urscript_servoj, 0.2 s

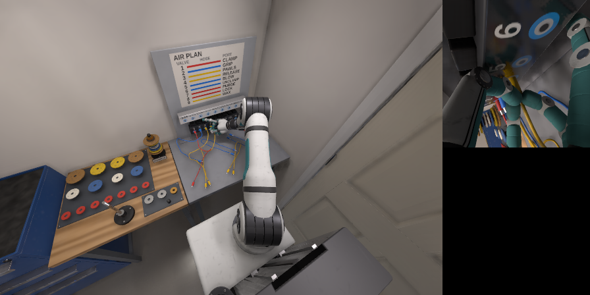R joints 28 57 85 90 53 99, 761 -152 86, 70 53 -48, -71 49 -50, 4, tips 0 -3 127, 89 -29 145, 10 9 133, -10 8 132, -89 -28 145. Torso joints 738. Base. Camera 8 151 820, 58 -29 -76, -45 -89 0
servoj([0.4953, 1.0017, 1.4787, 1.5628, 0.9196, 1.7339])
rq_move(249)
set_thumb([0.000, -0.003, 0.127])
set_index([0.089, -0.029, 0.145])
set_middle([0.010, 0.009, 0.133])
set_ring([-0.010, 0.008, 0.132])
set_little([-0.089, -0.028, 0.145])
set_torso([0.738])
set_base([0.000, 0.000, 0.0000])

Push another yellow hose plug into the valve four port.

servoj([0.4913, 1.0055, 1.4662, 1.5700, 0.9138, 1.7355])
rq_move(255)
set_index([0.089, -0.029, 0.146])
set_middle([0.002, 0.003, 0.126])
set_ring([-0.001, 0.001, 0.126])
set_little([-0.089, -0.029, 0.145])
set_base([0.000, 0.000, 0.0001])
